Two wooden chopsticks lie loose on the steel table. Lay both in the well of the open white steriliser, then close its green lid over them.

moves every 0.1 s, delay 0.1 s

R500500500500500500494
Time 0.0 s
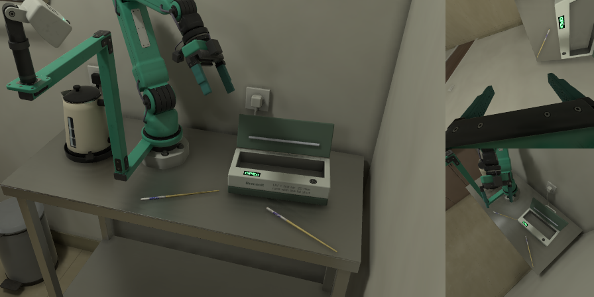C534 R500618489540573444548535580110

R498508501501499502500
R495522503502497505472
R491539506504495509500
R488552508505493513467
R486561509507491515500
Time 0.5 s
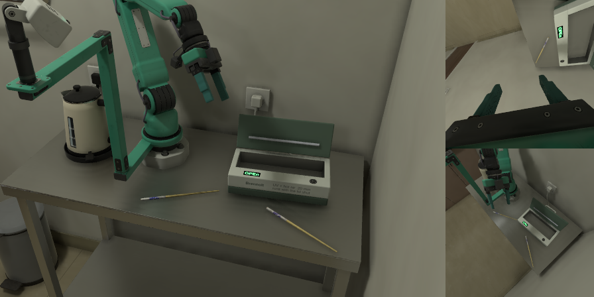C534 R498628490536578449541536584055

R484567510508489517467
R482570511509488518500
R482571512511486518500
R482571512512485518500
R482571512513485518500
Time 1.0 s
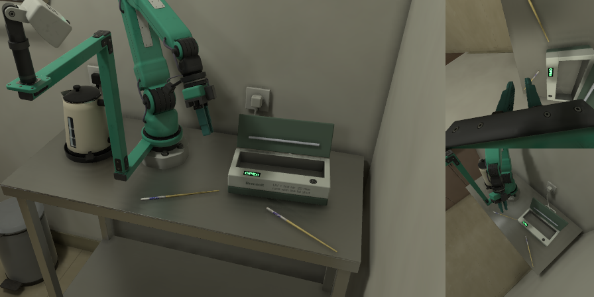C534 R491657495522591465516532594022

R481570512514485517500
R481570512515485515500
R483568511516486514500
R483566510517487513500
R485558509517489511500
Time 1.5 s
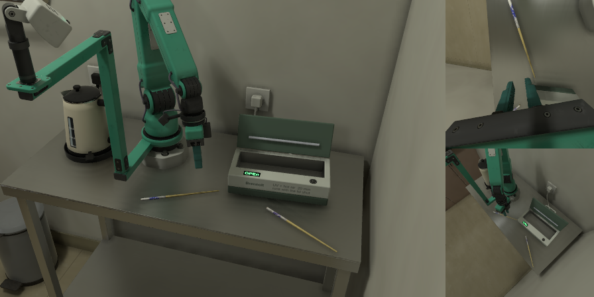C534 R485684499507599487493513599022

R487550508516491509500
R492536505512494507500
R496520503
hold
hold
